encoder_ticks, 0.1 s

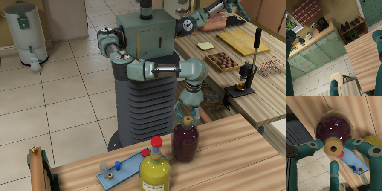R joints 99 8 -87 69 -124 119 -100, 565 -8 242, 1 0 -100, 52 -85 0, 48, tips 0 -32 146, 27 16 146, -28 16 146. L joints 33 109 32 138 -115 84 -57, 346 346 588, 97 0 -23, -1 -100 -4, 142, tips 0 82 147, 71 -41 147, -71 -41 147. Torso joints 383. Base. Camera 1276 -485 1027, -73 28 -63, 35 94 0
3171,2140,1056,2833,637,3401,907,48,0,-32,146,27,16,146,-28,16,146,2429,3286,2408,3622,741,3006,1402,142,0,82,147,71,-41,147,-71,-41,147,383,0,0,2048

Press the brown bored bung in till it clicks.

3179,2139,1055,2828,641,3406,901,50,0,-33,146,28,16,146,-29,16,146,2429,3287,2408,3622,741,3006,1402,142,0,82,147,71,-41,147,-71,-41,147,383,0,0,2048
